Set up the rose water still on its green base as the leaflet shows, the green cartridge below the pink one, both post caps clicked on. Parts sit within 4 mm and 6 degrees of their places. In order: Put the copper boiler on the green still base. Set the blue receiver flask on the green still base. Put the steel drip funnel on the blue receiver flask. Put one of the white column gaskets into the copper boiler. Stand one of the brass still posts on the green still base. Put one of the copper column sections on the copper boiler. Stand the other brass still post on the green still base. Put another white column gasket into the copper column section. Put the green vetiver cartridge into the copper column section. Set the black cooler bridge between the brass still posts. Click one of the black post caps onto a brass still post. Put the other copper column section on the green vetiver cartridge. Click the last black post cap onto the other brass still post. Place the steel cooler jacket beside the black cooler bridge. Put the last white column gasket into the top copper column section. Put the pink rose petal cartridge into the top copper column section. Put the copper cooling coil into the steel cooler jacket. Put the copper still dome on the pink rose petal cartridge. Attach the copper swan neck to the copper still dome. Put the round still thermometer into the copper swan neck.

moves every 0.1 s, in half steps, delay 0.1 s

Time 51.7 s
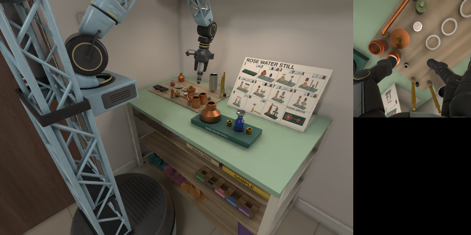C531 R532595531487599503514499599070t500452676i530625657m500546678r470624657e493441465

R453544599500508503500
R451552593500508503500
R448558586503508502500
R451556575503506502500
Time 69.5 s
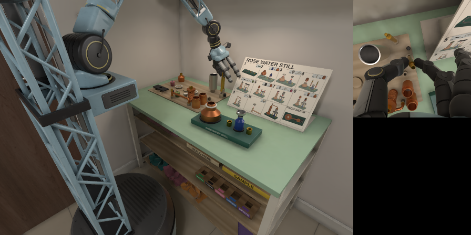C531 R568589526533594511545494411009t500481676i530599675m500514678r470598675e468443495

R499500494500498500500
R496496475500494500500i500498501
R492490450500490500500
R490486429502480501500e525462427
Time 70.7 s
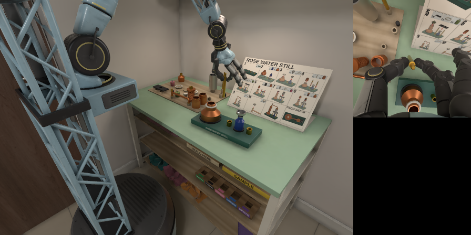C531 R565585493526594523580493441009t500481676i530596676m500514678r470594677e478429461

R496494420499462502500e522490425
R496494420500462503500e519494430
R497494419502462501500e517496436
R497494419500462500500e513496441
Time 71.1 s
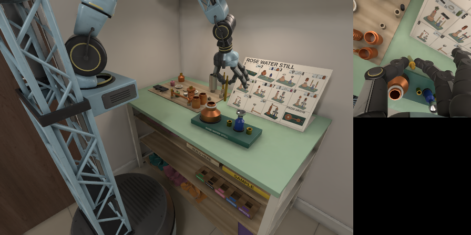C531 R563584478519594528593492464009t500481676i530596676m500514678r470594677e483426446

R494494419500462500500e512498445
R494496419500462500500
R496496420500462500500
R496498420500462500500
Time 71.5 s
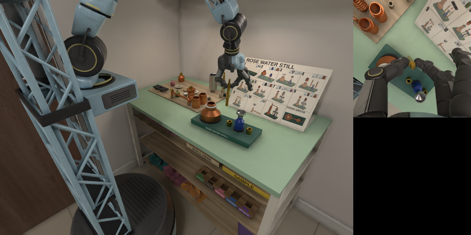C531 R562583462511594532599492490009t500481676i530596676m500514678r470594677e485426434

R496498420500462500500
R497498419500464500500
R495498418498466499500
R495502425498474499500
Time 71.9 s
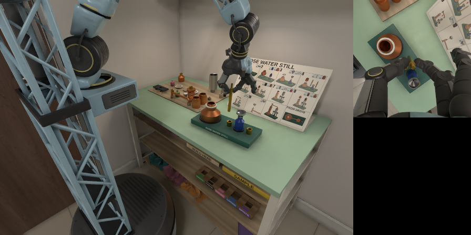C531 R561583445503594534598491517009t500481676i530596676m500514678r470594677e488427425

R497502436499484502500
R499502460499494502500
R499502484
hold
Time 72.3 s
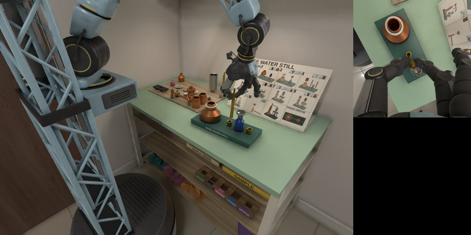C531 R560583433498594534595491529009t500481676i530596676m500514678r470594677e489428419

hold
hold
R499510509
R496520516
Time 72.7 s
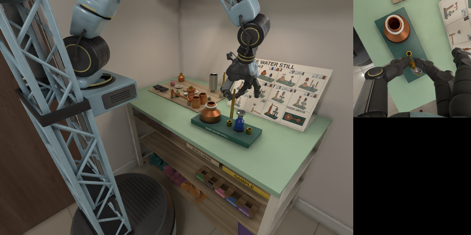C531 R560583432498594533595491529009t500481676i530596676m500514678r470594677e489428419

R496524516
R499518509
R499514502
R499512502
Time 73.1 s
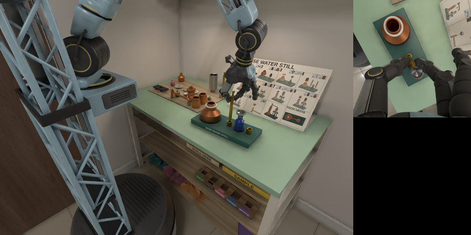C531 R560587435498594533595492529009t500481676i530596676m500514678r470594677e492430419

R499512502
R500512500
hold
hold
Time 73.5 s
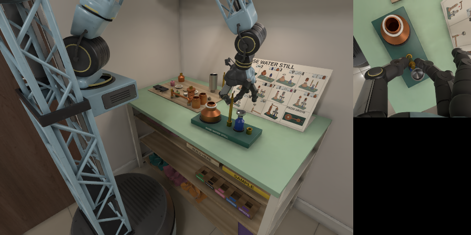C531 R560590435498594533595492529009t500481676i530596676m500514678r470594677e494431419

hold
R499508502
R499518502
R499522502
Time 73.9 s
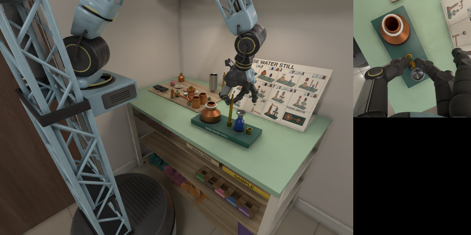C531 R560591435498594533595491529009t500481676i530596676m500514678r470594677e494431419

R500516500
R498512499501500498500
R500510500
R500508500
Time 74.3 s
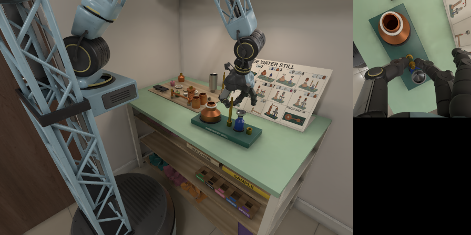C531 R560595435498594533595491529009t500481676i530596676m500514678r470594677e496433418

R500502500
hold
hold
hold
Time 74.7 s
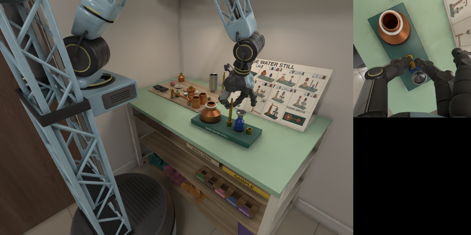C531 R559596435499594534595491529009t500481676i530596676m500514678r470594677e497434418

Rt500503499m500496499
R500496500t500500499m500499500
Rt500499500m500501500
R500496500t500499500
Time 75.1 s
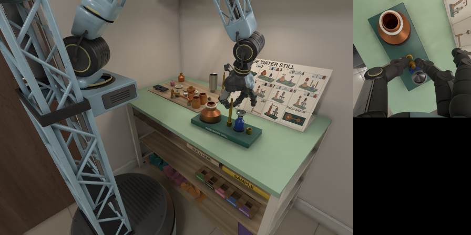C531 R560595435499594534595491529011t500480676i530596676m500514679r470594677e497434418

R500494500t500499500m500501499
R500488500t500498500m500501499
R500480500t500495500i500502499m500505500r500502499
R500472500t500492500i500515492m500509500r500516491
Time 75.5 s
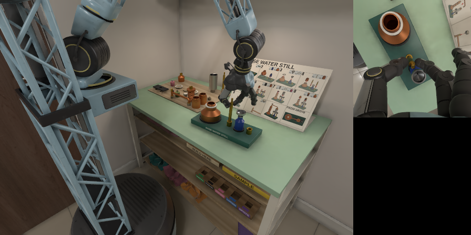C531 R560594435499594534595491529014t500479676i530596676m500516678r470594677e496433418

R500462500t500494500i500517490r500520488
R500452500t500497500i500516490r500520487
R500442500i500513490r500515490
R500440500i500513490r500510493
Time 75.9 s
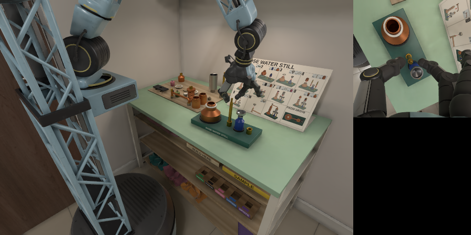C531 R560585435499594533595490529028t500473676i530613667m500524678r470614665e491429419

R500460500i500510492r500507494
R500484500r500503497
Ri500502498r500504497
hold
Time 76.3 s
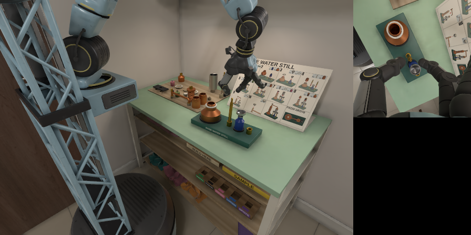C531 R560578435499594534595491529028t500473676i530624658m500525678r470620661e485425420

hold
Rr500502498
R499502504500498500500t500499500m500502500
R491508526499492502500t500495500m500505500
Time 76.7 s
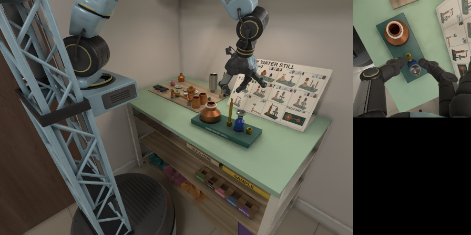C531 R560579435499594534595491529028t500473676i530624657m500525678r470625657e486426420

R485516548499484502500t500492500m500509500
R481520568497472500500t500489500m500511500
R481522570496464499500t500488500m500512500
R480520572496460499500t500488500m500511500
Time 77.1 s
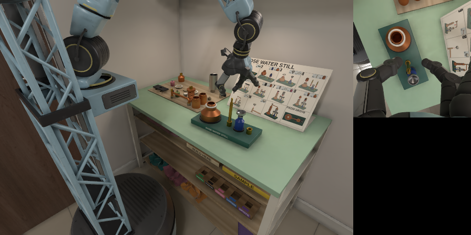C531 R557582445494595532590492543046t500465676i530624657m500534678r470625656e487427423

R481522570496460499500t500492500
R483522569496462499500
R483522569497462498500
R480520569497460498500
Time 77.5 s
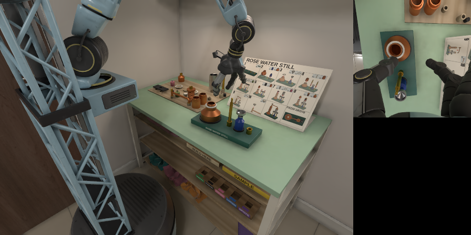C531 R553586459486596526575493566064t500456676i530624657m500543678r470625656e491429430

R478520568495460497500
R480522569495460497500
R481522570497460498500
R480522569497460498500
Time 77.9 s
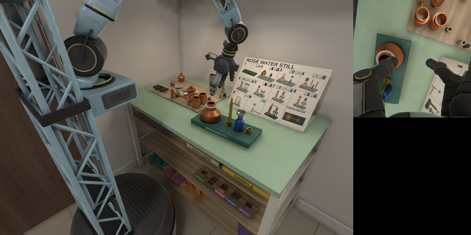C531 R549591473482597518553494584064t500455676i530624657m500543678r470625656e493432438

R481520568497462498500e506516553
R480520569498462496500e503516554
R480522569498460496500e504516550
R480522569496460495500
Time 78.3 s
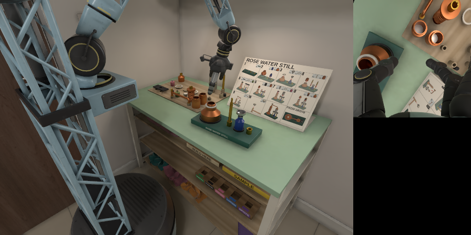C531 R545595487479597511528495596064t500455676i530624657m500543678r470625656e495436448

R480520569496462495500
R478522572499462494500
R479522571501462496500
R481520565500470497500
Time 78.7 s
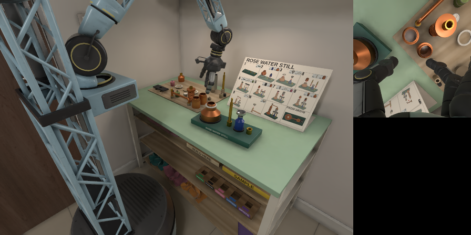C531 R541600501481598504501497600064t500455676i530624657m500543678r470625656e496440458

R484518557500480497500
R487510535500490497500
hold
R500500500
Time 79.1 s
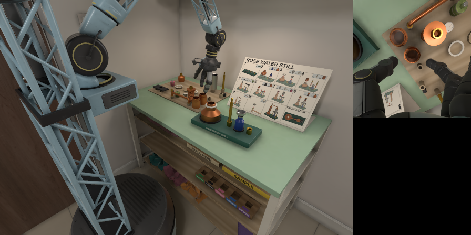C531 R538603510482598500488498599064t500455676i530624657m500543678r470625656e496443465

hold
hold
hold
R496524502
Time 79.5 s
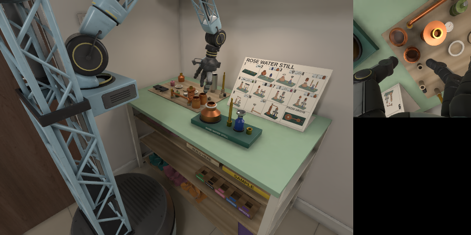C531 R538603510482598501488497599064t500455676i530624657m500543678r470625656e496443465

R493548507
R495564506
R498556503
R500546500
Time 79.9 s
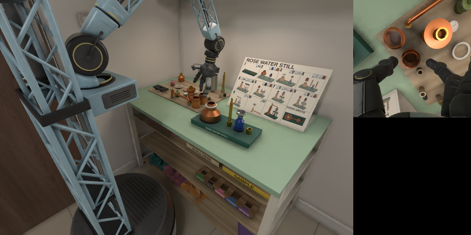C531 R537612511482598500488497599064t500455676i530624657m500543678r470625656e499448468

R498534499
R500518500
hold
hold
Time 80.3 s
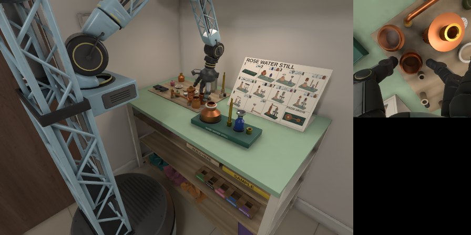C531 R537618511482598500488497599064t500455676i530624657m500543678r470625656e502453470

R500500500t500502500m500498500
Rt500505500m500495500
Rt500509500m500491500
Rt500511500m500489500
Rt500501500m500498500
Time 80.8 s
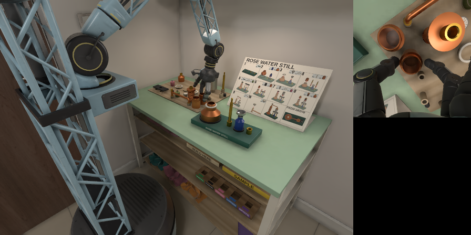C531 R537618511482598501488497599054t500460676i530624657m500537678r470625656e502453470

Rt500502499i500498502m500496499r500497503
Rt500505498i500493506m500492497r500493506
Rt500512497m500484496r500493506
Ri500492506r500492506
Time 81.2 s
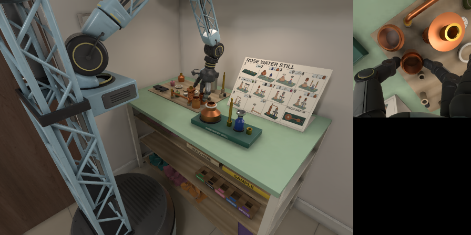C531 R537618511482598501488497599047t500463675i530621660m500533677r470621660e502453470

R500494500t500510498i500492506r500492506
R500488500i500492506r500492506
R500480500i500492505r500492505
R500476500i500492505r500492505
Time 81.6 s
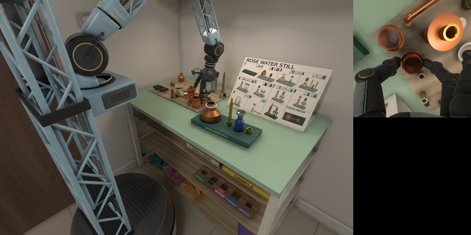C531 R537617511482598501488497599045t500464675i530612667m500533678r470612667e502452470

R500470500i500492505r500492505
R500466500i500492505r500492505
R500474500i500492504r500492505
hold
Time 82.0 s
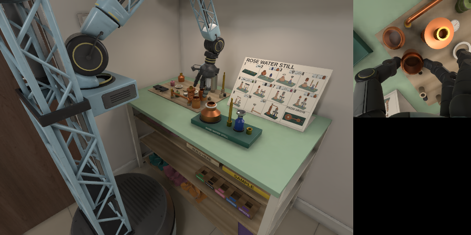C531 R537611511482598501488497599045t500464675i530602673m500533678r470603673e499448468

hold
Ri500496502r500499500
hold
R509490494
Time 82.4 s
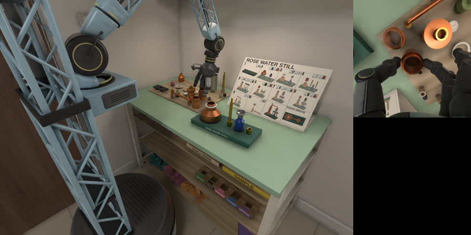C531 R537610511482598501488497599045t500464675i530596676m500533678r470598675e499448468

R523474482r500498501
R536456464
R537444448
R533442430
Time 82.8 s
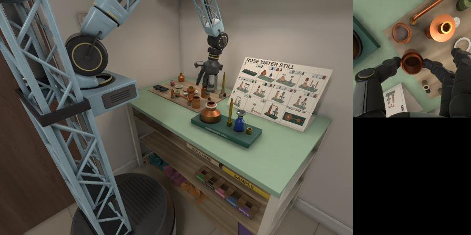C531 R542604507482598501488497599045t500464675i530595677m500533678r470597676e498445464

R526442415
R518446402
R511448399
R506452396
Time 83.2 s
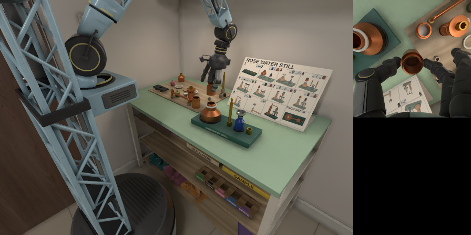C531 R547593489482598501488497599045t500464675i530594677m500533678r470596676e495438453

R504458395
R503466396
R501474402
R500482414
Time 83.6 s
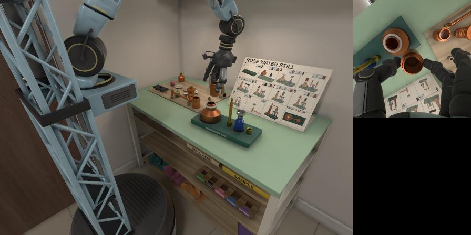C531 R547585468482598501488497599045t500464675i530594677m500533678r470596676e490430441

R500492428
R501496451
hold
hold
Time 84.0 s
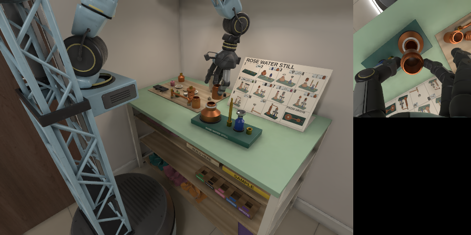C531 R547584455482598501488497599045t500464675i530594677m500533678r470596676e488428434

hold
R500500500
R498500499
R487506498
R475514497502500501500
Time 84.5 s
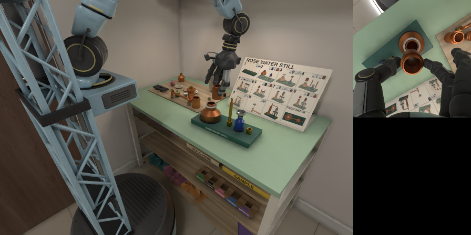C531 R547584455482598500488497599045t500464675i530594677m500533678r470596676e488428434

R468518497
R471518496
R478518499
R488518499e507508510
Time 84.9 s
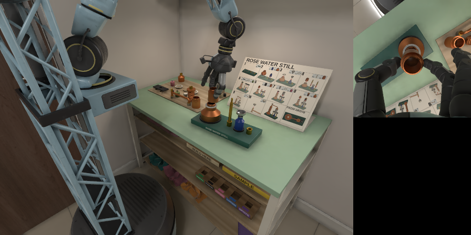C531 R542587455482598501488497599045t500464675i530594677m500533678r470596676e488427433

R497518500
R500516500
R499514502
R499512502
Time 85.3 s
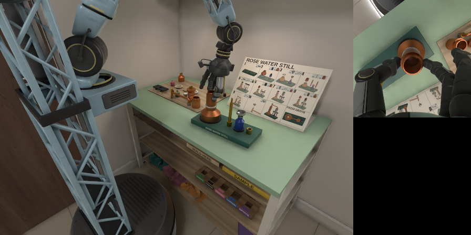C531 R540591455481598501488497599045t500464675i530594677m500533678r470596676e489429435

hold
R500502500
hold
hold
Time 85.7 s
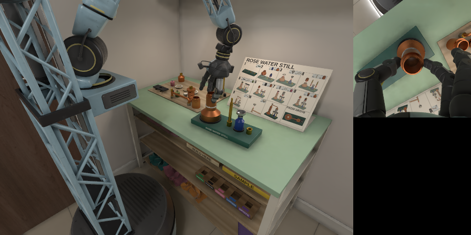C531 R540593455482598501488497599045t500465675i530594677m500533678r470596676e490430435

R500500500t500507499m500489498r500499500
R500498500t500502500m500496500r500499500
Rt500499500m500501500r500501500
R500498500r500501500
R500496500t500499500
R500490500t500499500m500501500
R500484500t500497500m500503500
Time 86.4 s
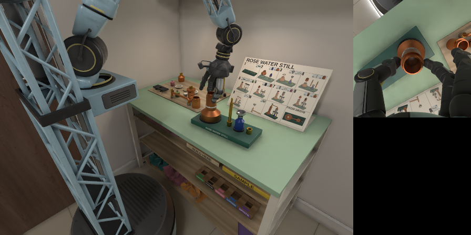C531 R540592455481598501488497599049t500463676i530594677m500535678r470596676e490429435

R500476500t500492500i500510495m500507500r500509495
R502470501t500492500i500517491m500508500r500516491
R500462500i500523486r500520487
R500456500i500519487r500518487
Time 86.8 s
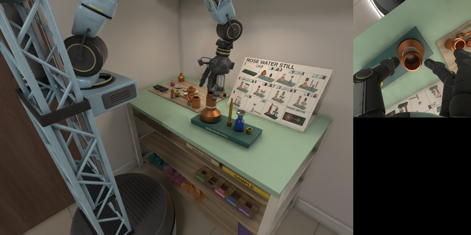C531 R540588455482598501488497599059t500458676i530603673m500540678r470603672e487427434

R500452500i500512491r500512491
R500468500i500508493r500509493
hold
Ri500503497r500502498
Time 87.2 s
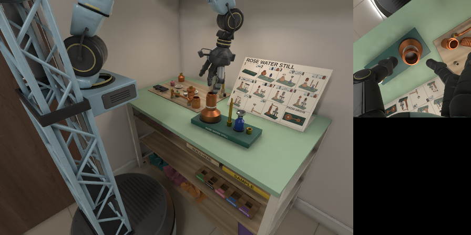C531 R541579455482598501488497599065t500455676i530621660m500543678r470622659e481423433

hold
hold
R508494523500498500500t500503500m500497500
R518490547500498497500t500507500m500493500
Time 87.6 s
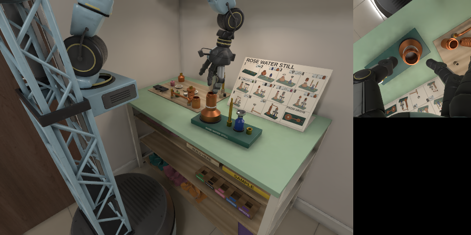C531 R540579455482598501488497599065t500455676i530624657m500543678r470622660e481423433

R526488573501498491500t500510500m500490500
R530492585503496485500t500512500m500488500
R534498596504496481500t500512500m500488500
R536506604504494478500t500512500m500488500
